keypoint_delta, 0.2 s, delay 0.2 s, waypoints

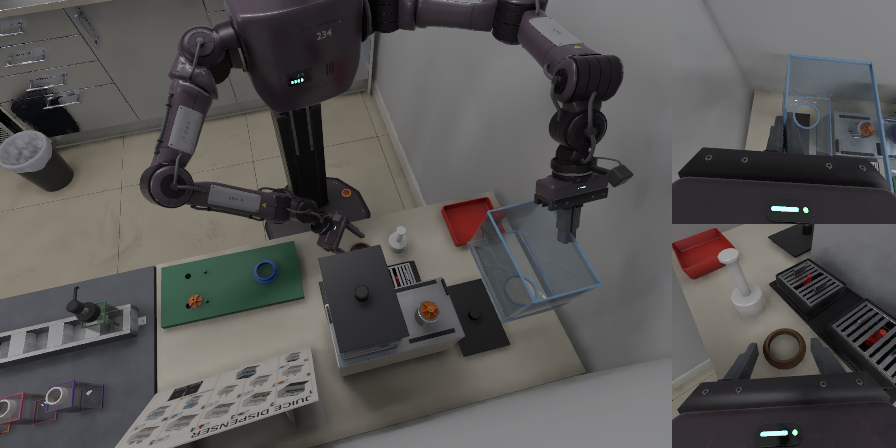R 37 1028 466, 72 66 -24, -32 0 -95, 75. L 428 651 314, 16 79 -60, -97 1 -24, 3. Base. Camera 1068, -2 88 47, 100 2 0

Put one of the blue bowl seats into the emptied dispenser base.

R402468513501500443454501467 L499498501503499500494500498 B500501500
